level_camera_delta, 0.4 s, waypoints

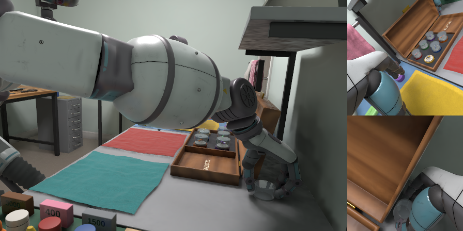R 243 287 548, 1 98 18, 100 0 -9, 42, tips 21 26 153, 30 89 155, 6 88 154. L 87 129 1217, 0 100 0, -74 0 68, 119, tips 22 14 152, 30 -130 154, 6 -130 154. Camera 1096, 1 22 98, 100 -6 0

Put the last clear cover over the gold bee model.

R497488494500500500485t500509499i500493499m500498499 L500500500
